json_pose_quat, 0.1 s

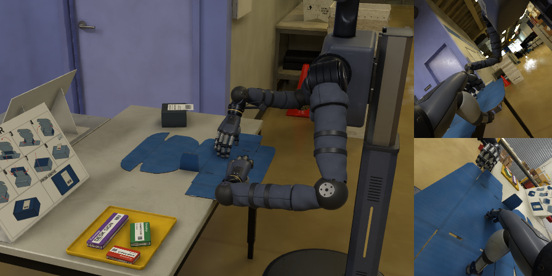R 431 -53 771, 6 1 -100, 4 100 1, 96, tips 17 -19 119, 21 110 120, 5 114 120, -13 115 117, -28 112 97. L 303 187 792, 1 -76 -65, -1 65 -76, 61, tips 15 -8 124, 21 -84 125, 4 -85 125, -13 -85 122, -27 -88 109. Base. Camera -48 1661 1572, 29 -87 -39, -95 -32 1
{"right": {"position": [0.431, -0.053, 0.771], "rotation": [0.031, 0.020, 0.999, 0.004], "gripper": 0.096, "thumb": [0.017, -0.019, 0.119], "index": [0.021, 0.110, 0.120], "middle": [0.005, 0.114, 0.120], "ring": [-0.013, 0.115, 0.117], "little": [-0.028, 0.112, 0.097]}, "left": {"position": [0.303, 0.187, 0.792], "rotation": [0.004, -0.009, 0.907, -0.421], "gripper": 0.061, "thumb": [0.015, -0.008, 0.124], "index": [0.021, -0.084, 0.125], "middle": [0.004, -0.085, 0.125], "ring": [-0.013, -0.085, 0.122], "little": [-0.027, -0.088, 0.109]}, "base": [0.000, 0.000, 0.000]}

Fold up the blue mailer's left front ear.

{"right": {"position": [0.431, -0.054, 0.759], "rotation": [0.027, 0.019, 0.999, 0.001], "thumb": [0.015, -0.012, 0.121], "middle": [0.004, 0.111, 0.122]}, "left": {"position": [0.305, 0.180, 0.815], "rotation": [0.004, -0.010, 0.906, -0.423], "middle": [0.004, -0.084, 0.125], "ring": [-0.013, -0.086, 0.121]}}
